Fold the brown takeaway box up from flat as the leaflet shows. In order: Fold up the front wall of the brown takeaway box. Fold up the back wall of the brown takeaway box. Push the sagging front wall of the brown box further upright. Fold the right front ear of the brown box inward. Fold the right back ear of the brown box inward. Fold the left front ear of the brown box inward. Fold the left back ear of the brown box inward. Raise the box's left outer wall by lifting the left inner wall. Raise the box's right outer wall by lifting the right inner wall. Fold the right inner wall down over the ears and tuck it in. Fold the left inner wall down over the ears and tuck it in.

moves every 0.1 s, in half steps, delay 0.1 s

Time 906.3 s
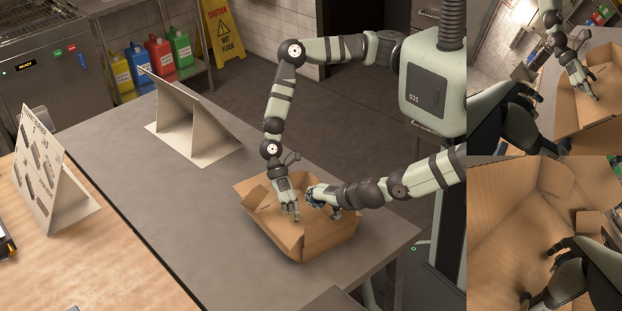C535 R506770548499600501529501404040t513505596i512580597m506536562r492534555e520672616 L524730504473593523572536440049t514504601i512420602m505463563r491466556e614661463

R501470506498502501500t501521495i503477495m500500497r500500497 L479532587477516477500t500503500i500495499
R502432504493504499500t502527492i504472489 L480566574480514478500t500501500
R504400494490504498500t503521491i504480486m500500497 L486592549484512483500e419538546
R508392492489504496500t500489501i498511502m500500502r500500502e510450544 L493604529486508488500
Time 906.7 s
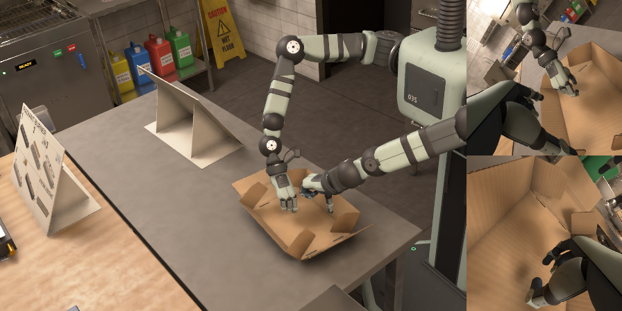C535 R506765549500600500527500404006t514526590i515552590m506536560r492534553e521668618 L521735517490599511569515429059t513510603i512414605m505463563r491466556e600655474

R499402507488506497500t498479504i496521506m500500502r500500503 L495606518487506490500
R484418533485506496500t498478504i496522507m500500503 L492604517487506490500
R467448564485506496500 L495588513
R454476590486506497500 L499572507497502497500
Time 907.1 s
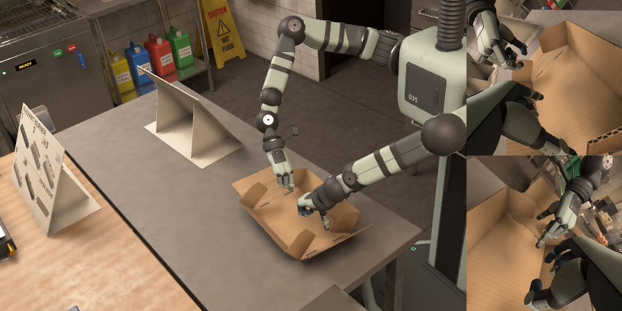C535 R505744550502600491524490403022t513516591i513564591m506536561r492534555e523658630 L519758522499600502565502424059t513511603i512414605m505463563r491466556e587667482

R451492598486506497500i500501500 L504558498497500497500
R452498595488506497500 L506546493494500496500
R450512591492506497500 L506526493
R450532587496506500500 Li500498499
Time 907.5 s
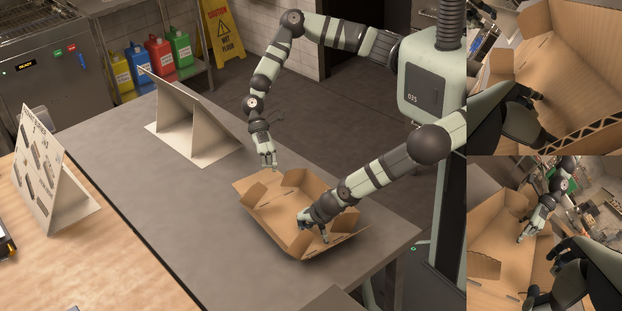C535 R493741572504598479518479404029t513511591i513568591m506536562r492534555e527662649 L519770523501600499564498424060t513511603i513412604m505463563r491466556e583675485

R451558573502506499500
R454578561506506499500 Li501499500
R459584551509508501500
R463584546510508502500 Li500498499
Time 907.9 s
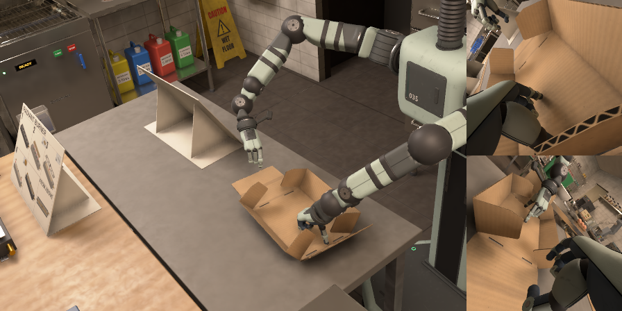C535 R484752586503598480514480403029t513511591i513568591m506536562r492534555e526669650 L519770522500600499565499424060t513511603i513412604m505463563r491466556e583675485

R475576533
R487566516503502503500
R497552503
R501540497
